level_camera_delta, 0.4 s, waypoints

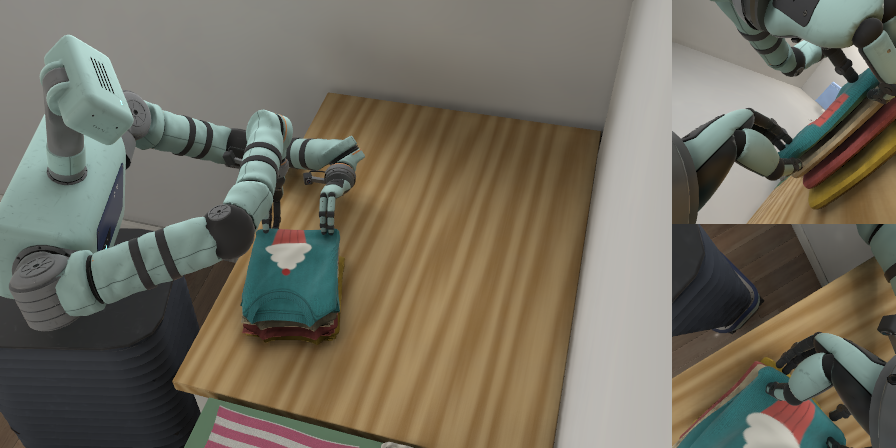R -218 1132 1085, -9 59 -80, 7 81 59, 23, tips 13 22 104, 18 58 105, 4 58 105. L -97 1131 1073, -9 58 -81, 6 82 57, 23, tips 13 -22 105, 18 -57 105, 3 -58 105. Base. Camera 1211, -5 72 69, 100 7 0

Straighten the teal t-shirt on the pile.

R501496519500499500503t500498500i500501500m500501501 L501497519499499500504t500503500i500498500m500499500 B500500500
